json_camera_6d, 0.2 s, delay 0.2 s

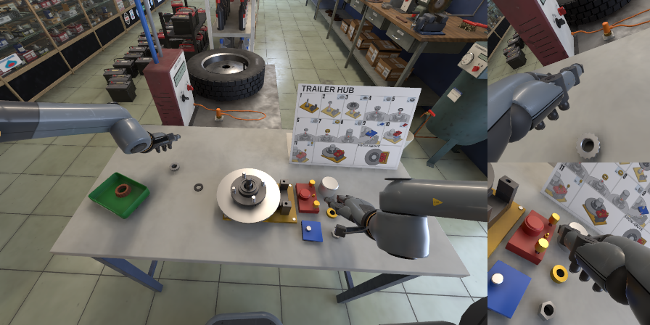R 279 175 571, -2 67 75, 21 -73 65, 0, tips 67 95 79, 27 81 105, 6 85 111, -16 79 105. L -274 -24 738, 16 62 77, 29 71 -64, 0, tips 70 -92 82, 27 -82 108, 6 -83 111, -16 -78 105. Head -2 49. Camera 1480, 0 -66 -75
{"right": {"position": [0.279, 0.175, 0.571], "rotation": [-0.978, -0.167, 0.127, 0.210, -0.728, 0.653], "gripper": 0.000, "thumb": [0.067, 0.095, 0.079], "index": [0.027, 0.081, 0.105], "middle": [0.006, 0.085, 0.111], "ring": [-0.016, 0.079, 0.105]}, "left": {"position": [-0.274, -0.024, 0.738], "rotation": [0.943, -0.327, 0.069, 0.293, 0.711, -0.639], "gripper": 0.000, "thumb": [0.070, -0.092, 0.082], "index": [0.027, -0.082, 0.108], "middle": [0.006, -0.083, 0.111], "ring": [-0.016, -0.078, 0.105]}, "head": [-0.037, 0.851]}

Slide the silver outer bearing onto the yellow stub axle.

{"right": {"position": [0.279, 0.175, 0.571], "rotation": [-0.978, -0.168, 0.127, 0.210, -0.727, 0.653], "gripper": 0.000, "thumb": [0.067, 0.095, 0.079], "index": [0.027, 0.080, 0.104], "middle": [0.006, 0.085, 0.111], "ring": [-0.015, 0.079, 0.105]}, "left": {"position": [-0.274, -0.024, 0.738], "rotation": [0.943, -0.327, 0.068, 0.293, 0.711, -0.640], "gripper": 0.069, "thumb": [0.022, 0.012, 0.123], "index": [0.029, -0.104, 0.124], "middle": [0.006, -0.045, 0.079], "ring": [-0.013, -0.041, 0.070]}, "head": [-0.037, 0.850]}
